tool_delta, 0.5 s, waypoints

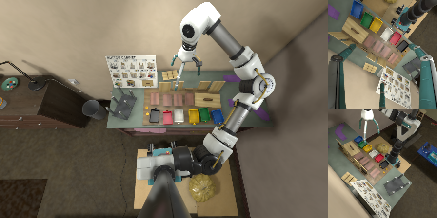R 103 591 430, 0 100 0, -100 0 -9, 175, tips 0 -96 200, 83 48 200, -83 48 200. Base. Camera 1052, 0 94 35, 100 0 0

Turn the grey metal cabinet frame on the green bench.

R501501499500500500500 B478517616
